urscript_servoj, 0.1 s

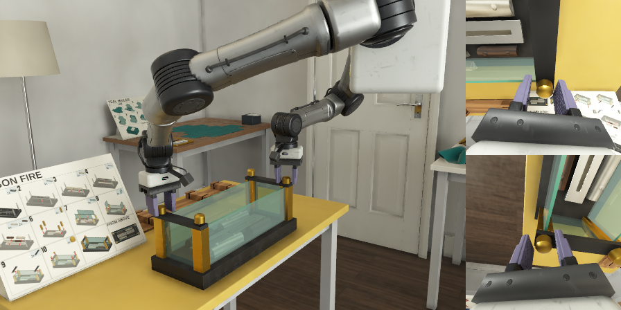R joints 13 53 -58 127 38 -85 153, 277 -240 976, 0 0 -100, 100 -1 0, 40. L joints 73 16 -111 70 81 -60 -154, 556 86 975, 0 0 -100, 55 83 0, 40. Torso joints 577. Base. Camera 74 1080 1369, 27 -94 -23, -96 -27 -3
servoj([0.2348, 0.9295, -1.0144, 2.2130, 0.6600, -1.4865, 2.6762]) # right
rq_move(147) # right
servoj([1.2670, 0.2841, -1.9459, 1.2288, 1.4224, -1.0477, -2.6884]) # left
rq_move(146) # left
set_torso([0.577])
set_base([0.000, 0.000, 0.0000])

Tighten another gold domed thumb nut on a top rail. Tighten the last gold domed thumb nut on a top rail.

servoj([0.2493, 0.9353, -1.0287, 2.2178, 0.6659, -1.4849, 2.6158]) # right
servoj([1.2676, 0.2894, -1.9395, 1.2346, 1.4189, -1.0536, -2.6187]) # left
set_base([0.000, 0.000, 0.0003])
